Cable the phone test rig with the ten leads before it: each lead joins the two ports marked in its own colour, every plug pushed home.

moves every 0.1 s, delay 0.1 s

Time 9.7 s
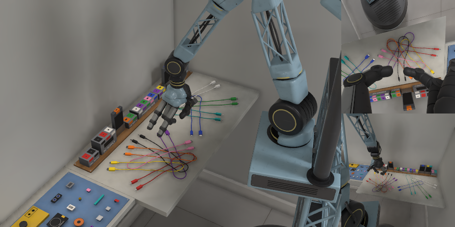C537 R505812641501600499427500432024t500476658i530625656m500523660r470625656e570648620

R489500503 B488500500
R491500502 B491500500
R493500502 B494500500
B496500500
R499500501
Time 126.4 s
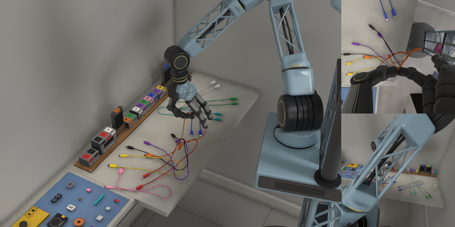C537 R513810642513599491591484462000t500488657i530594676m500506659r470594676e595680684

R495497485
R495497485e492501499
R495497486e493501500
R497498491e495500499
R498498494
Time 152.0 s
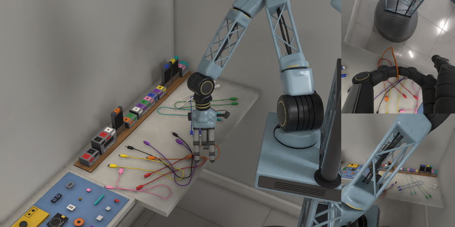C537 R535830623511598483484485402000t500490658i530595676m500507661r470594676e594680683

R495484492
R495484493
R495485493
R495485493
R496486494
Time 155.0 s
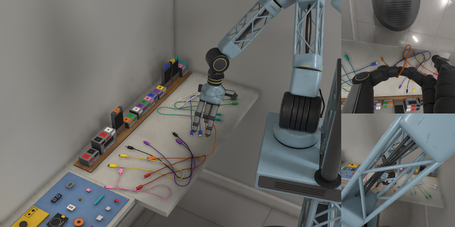C537 R539822655491599486459484410000t500490658i530595676m500507661r470594676e629674678

R505523522e498512514
R507524520e498514514
R508524519e500514513
R510523521e502514512
R511522522e504515512
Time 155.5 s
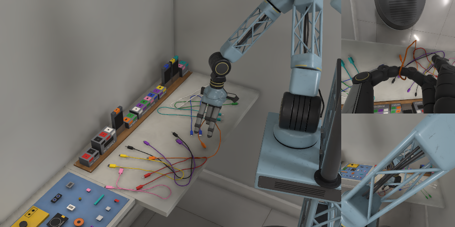C537 R543835666490599487458484411000t500490658i530595676m500507661r470594676e629682686

R511522522e505515512
R511522521e505516512
R510523520e505516513
R510523519e504517512
R509524519e503517512
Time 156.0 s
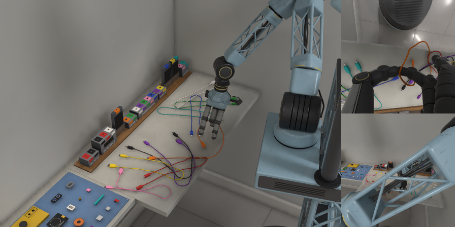C537 R548847677490599487458484411000t500490658i530595676m500507661r470594676e632692693

R509526517e501519513
R508527516
R506528513
R504526509
R503519505
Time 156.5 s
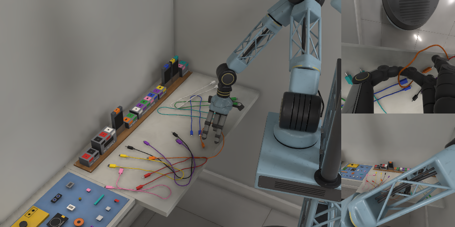C537 R552860684491599487458484411000t500490658i530595676m500507661r470594676e632701699

R502512503
Re501504502
R500501500
hold
hold
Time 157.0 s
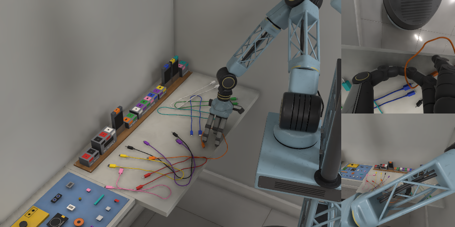C537 R552865685491599487458484411000t500490658i530595676m500507661r470594676e631705701

R500500500
hold
hold
hold
hold
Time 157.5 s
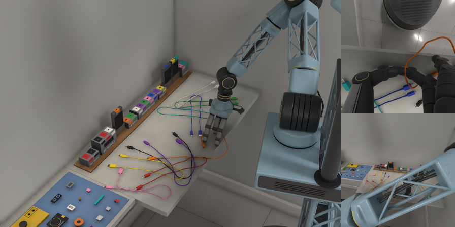C537 R552865685491599487458484410000t500490658i530595676m500507661r470594676e631705701

hold
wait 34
R500500500499500501500
R500499500495500503500t500510493i500504498m500481487r500504498
R501497501490500505500t500506496i500515492m500489493r500515492
R501496501485500507500t500498499i500523486m500501498r500520489
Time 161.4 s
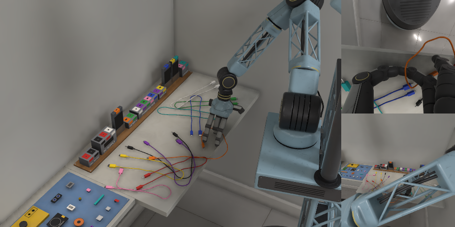C537 R552864685488598483459479411000t500490658i530597675m500507661r470596675e639709702

R501495500482500509500t500500499i500520487m500501499r500522486e557549505
R500495500480499510500t500497500i500515489m500504499r500517487e548547503
R500495500480499510500t500499500i500509493m500501499r500511491e539549502
R499496500480499510500t500496500i500506495m500504499
R500496499480499510500t500499500m500501500e531550500
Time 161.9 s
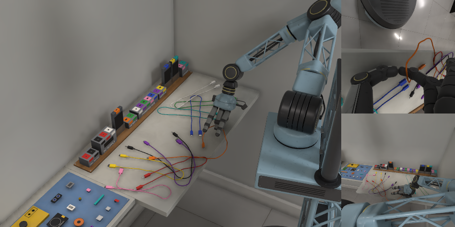C537 R552861685474584452466446423000t500487658i530623658m500510660r470623658e663734704

R500497499482500509500t500496500m500504500e515536501
R499497499486500507500t500498500m500501500e504522502
R499498498489499505500t500495500m500505500
R499498498492499503500t500493500m500507500e498512503
Rt500490500m500510500
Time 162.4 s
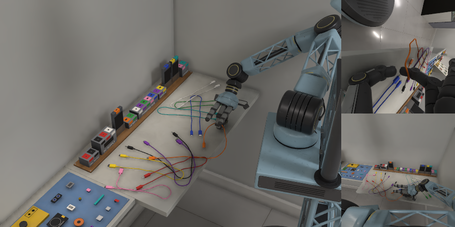C537 R552859684465565432475424440009t500483658i530625657m500515660r470625657e667747705

Rt500490500m500509500
hold
Rt500493501
Rt500493502
Rt500492503
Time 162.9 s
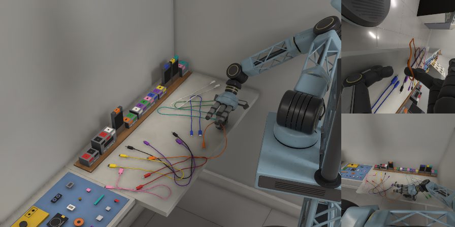C537 R551858683465563431475423442026t500476656i530625657m500525660r470625657e667746705

Rt500492503
Rt500491503
Rt500491503
R500503501499501501500t500490503
Rt500490503
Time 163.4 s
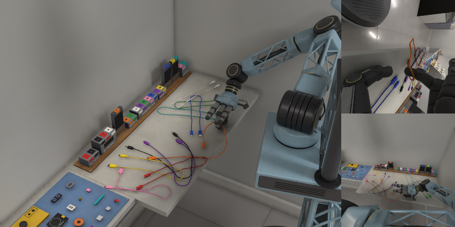C537 R551858683465563431475423442027t500475657i530625657m500525660r470625657e667746705

Rt500489503
hold
R500503501t500487504m500502500
R499501499498499501500t500487504
R497499496497499501500t500486504
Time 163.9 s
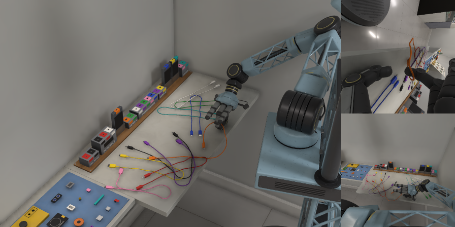C537 R551857683464563431475422442031t500472657i530625657m500527660r470625657e667746705

R496498493496500502500t500485503m500503500
R494497491495500503500t500489502m500501499
R494497490494499503500t500488502m500504500
R494498491494499503500t500489500m500506500
R496498493495500503500t500490501e500508501
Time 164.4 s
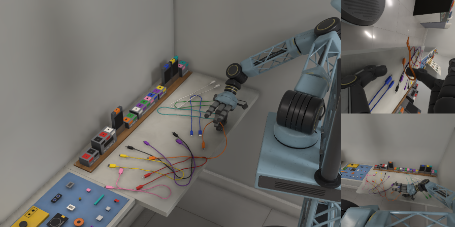C537 R549854680463558427478419446049t500459659i530625657m500531660r470625657e668748705

R497499494495500502500t500494501e497504502
hold
Rt500500501
R499502498t500501501
Rt500503501
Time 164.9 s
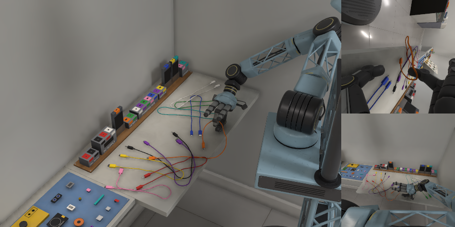C537 R548854678462556426478417449055t500456660i530625657m500534660r470625657e666748705

Rt500504502
Rt500505502
Rt500505501
Rt500504498
Rt500503497
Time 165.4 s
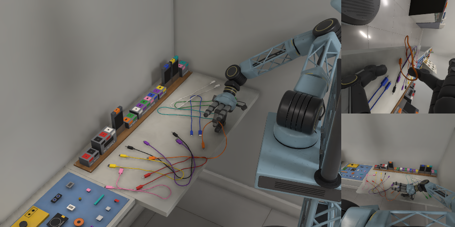C537 R548854678462554425479416450049t500462661i530625657m500534660r470625657e667749705

Rt500502497
R501500500501500500500t500498501m500502503
R501499500504500499500
R500497500507500497500t500497504m500503504
R500496500509500495500t500497505m500504505
R500497500510500495500t500498503m500502503
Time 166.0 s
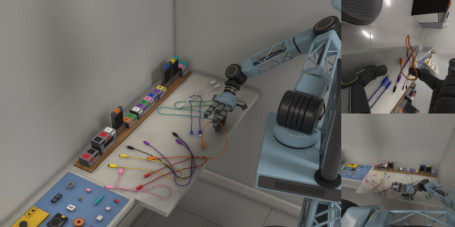C537 R548853678464560429477420444054t500461662i530625657m500537664r470625657e665741705

R500497500509501496500t500496506m500504506
R500497500509501496500t500499501m500501501
R500498500509500496500t500496505m500503505
R500499500509500496500t500500501m500500501
R500499500507500496500t500498505m500504507
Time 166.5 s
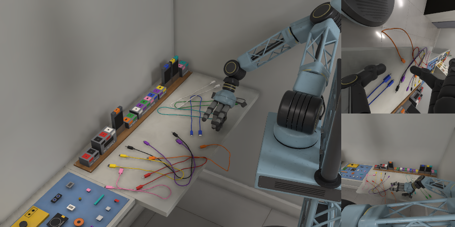C537 R548853679468574440471433432063t500456669i530625657m500542671r470625657e658726703

R501498501506500497500t500501501m500501502
R500499500504500498500t500496506m500504506
R500500500503500499500t500498502m500501501
R501500501t500495503m500504503
R501500501t500494502m500506502
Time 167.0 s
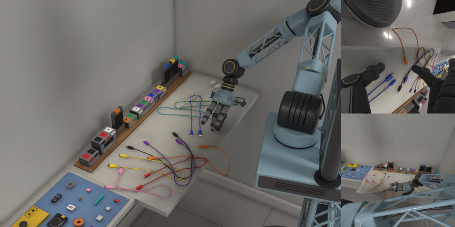C537 R548852679471580447468440427071t500452674i530625657m500546676r470625657e654719702

Rt500493502m500507502
Rt500495501
Rm500502500
hold
hold
R500489499504500497500t500503500m500498500
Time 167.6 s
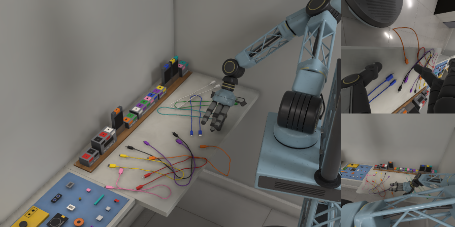C537 R549852679471580447468440427085t500445676i530625657m500553678r470625657e655719702

R499478498509501495500t500504500i500499501m500494500r500499501
R495471496512501494500t500516499i500495505m500476497r500495505e481449481
R493471495512500494500t500502500i500500501m500499500r500500501e477450479
R488476493509500496500t500502499i500501499m500502500r500501499
R480483489t500501494m500504495
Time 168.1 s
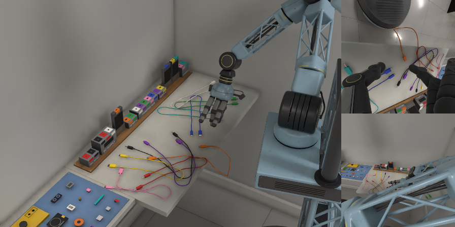C537 R546840678479590463462457418069t500452676i530623658m500545678r470623658e643696693

R468489484t500507489m500495489
R452493481t500510485m500491485
R439497478t500510487m500491488
R435499477t500508492m500491493
R438500480502499500500t500505496m500490497e442506507
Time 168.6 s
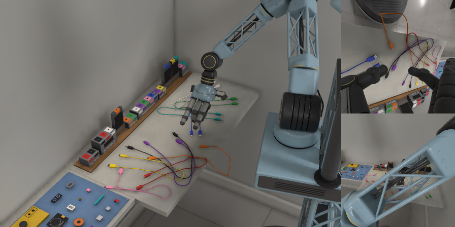C537 R521837668479591463462458418045t500465659i530622660m500533661r470622660e620693696

R441502481503499500500t500503499m500491499e443505503
R443503482504498500500t500503500m500490499e444506500
R446504483505498499500t500505502m500495500e446508498
R448504484506498498500t500507501m500495500e445506494
R445505482507497498500t500509500m500495500e444512495
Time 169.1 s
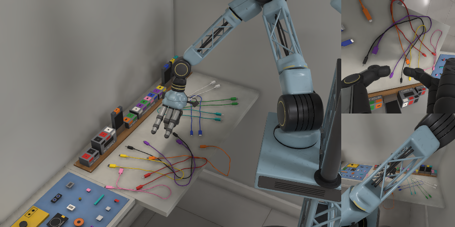C537 R492839658483594469464465414027t500472658i530622660m500521660r470622660e590697696

R439507480509496498500t500502499i500502498m500494498r500502498e444526500
R440510482509496498500t500508495i500499500m500485492r500499500e445533499
R443512484508496498500t500499500i500503497m500499500r500503497e442524489
R446514484508496498500t500503501e440517480
R448519484507497498500t500500501m500503503e440519477
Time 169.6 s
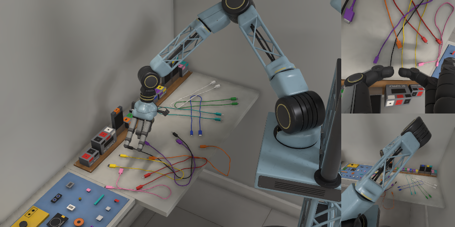C537 R462844649490598481469479407014t500477657i530619662m500514658r470619662e560710692

R457523487505498498500t500507497i500502498m500490495r500502498e451521481
R475522493t500502500i500503497m500502501r500503497e470517489
R490516498t500501501i500503497e487510496
Ri500506494r500506494e497503499
R501502501501500501500
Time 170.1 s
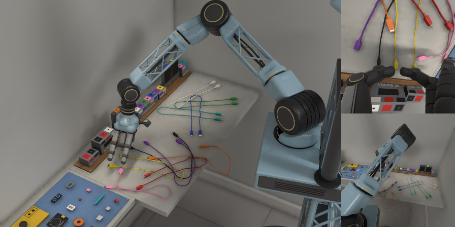C537 R450853645493599485471484406012t500480657i530618663m500515659r470618662e545718686

hold
Rr500506495
hold
hold
R500500500
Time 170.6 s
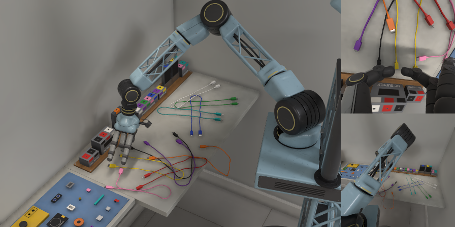C537 R450854645492599486471485406014t500480658i530619662m500517660r470624658e545717686

hold
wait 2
R503505499
R506511498
R508514497
R508514497
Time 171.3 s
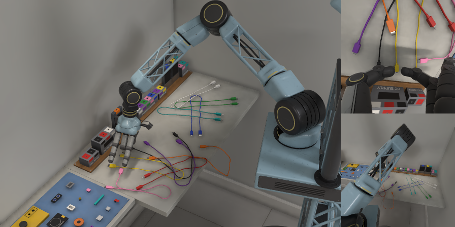C537 R452857645492599486471485406014t500480658i530619662m500517660r470625657e545718686

R508515498e500506503
R507515498e499509504
R504514499e498508502
R501511500
R500509500
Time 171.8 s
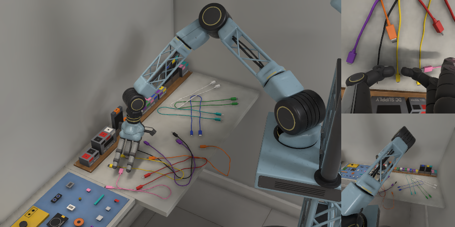C537 R454865644492599486471485406014t500480658i530619662m500517660r470625657e544722687

R500507500
R500506500
R500505499
R500504499
R500504499
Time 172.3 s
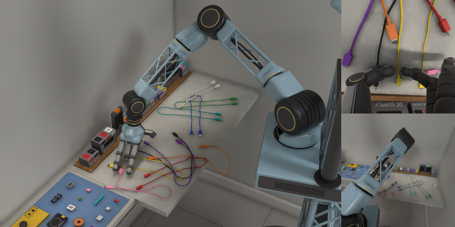C537 R454867644492599487471485406014t500480657i530619662m500517660r470625657e542723687

Rt500500501
hold
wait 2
Rt500500502
hold
Rt500499502
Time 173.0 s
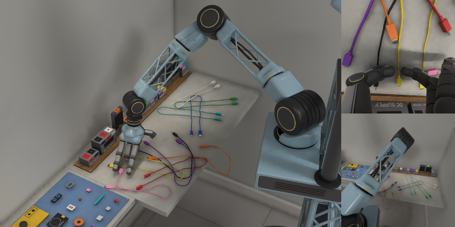C537 R455867644492599487471486405013t500481657i530619662m500517660r470625657e542723686

Rt500499502
hold
Rt500499503
hold
R500503499
R500502499t500502501m500498500
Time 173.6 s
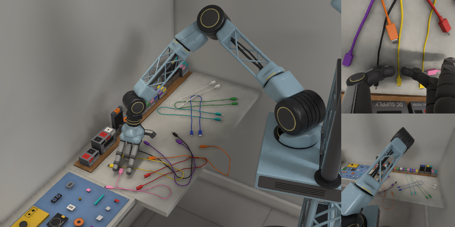C537 R455867644492599487471486405013t500481658i530619662m500517660r470625657e542723686

Rt500505500m500495500
hold
Rt500504500m500495500
Rt500503500m500495500
Rt500503500m500495500
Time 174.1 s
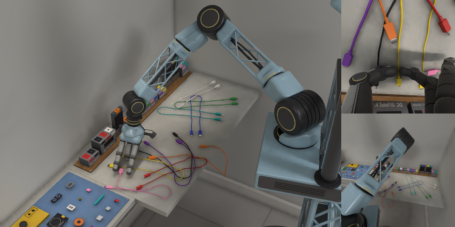C537 R455867644492599487471485405002t500486657i530619662m500511660r470625657e542723687

Rt500503500m500495500
Rt500503501m500495500
Rt500504501m500495500
R500498499t500504500m500495499
R500496499t500505500
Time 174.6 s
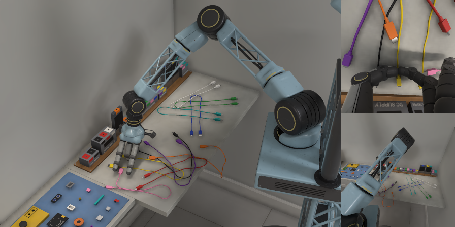C537 R455867644492599487471485406000t500489659i530619662m500507662r470625657e543723687

R501493500t500505499m500498498
R502489501t500506499
R504483502500501500500t500503497i500505495m500491495r500499500
R505480504500503500500t500507494i500502498m500484490r500496503
R507479507500505500500t500511491i500498502m500477484r500493506e514485503
